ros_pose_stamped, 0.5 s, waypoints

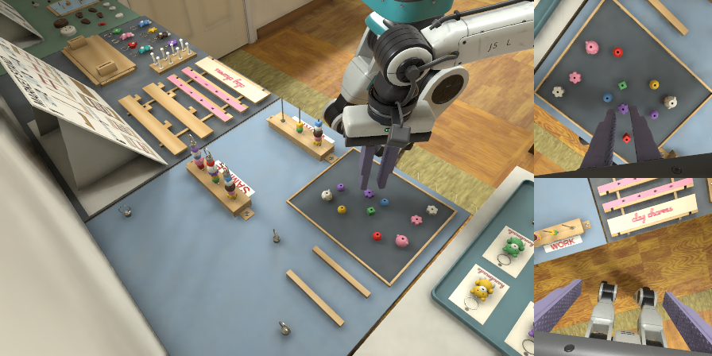R 367 68 262, 0 0 -100, 0 -100 0, 128. L 376 499 49, 0 0 -100, 96 -29 0, 22. Base. Camera 650 843 565, -13 -63 -77, -95 30 -8
right_pose: {position: {x: 0.3665, y: 0.0685, z: 0.2617}, orientation: {x: -1.000, y: 0.000, z: -0.001, w: 0.000}}
right_gripper: {position: 0.1280}
left_pose: {position: {x: 0.3762, y: 0.4987, z: 0.0487}, orientation: {x: 0.803, y: 0.596, z: -0.001, w: 0.000}}
left_gripper: {position: 0.0225}
base: {forward: 0.0000, left: 0.0000, turn_left: 0.000}

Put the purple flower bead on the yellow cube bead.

left_pose: {position: {x: 0.3764, y: 0.4985, z: 0.0160}, orientation: {x: 0.803, y: 0.596, z: -0.001, w: 0.000}}
